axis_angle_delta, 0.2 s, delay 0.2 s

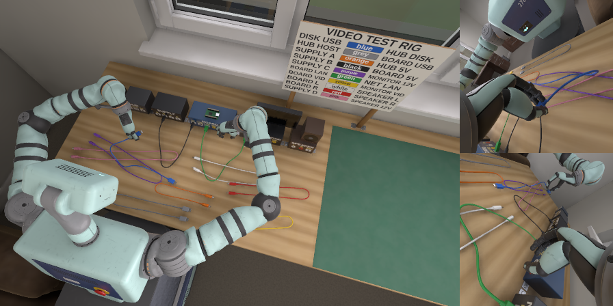R 606 -262 852, 6 0 -100, 0 100 0, 24, tips 13 22 104, 20 58 105, 6 57 105. L 508 91 866, 2 -1 -100, 76 65 0, 9, tips 13 -26 105, 20 -45 105, 5 -49 105. Base. Camera 169 -403 1792, 36 11 -93, 26 -96 -1

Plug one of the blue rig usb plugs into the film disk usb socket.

right position: 0.0 0.0 0.0; gripper: 2.4; thumb: 0.0 0.0 0.0; index: 0.0 0.0 0.0; middle: 0.0 0.1 0.0
left position: 4.2 10.4 -1.4; rotation: -0.01 0.01 1.00 23.5; gripper: 0.0; thumb: 0.2 -2.3 -0.9; index: -0.2 0.8 -0.4; middle: -0.1 1.1 -0.6
base: 0.0 0.0 0.0
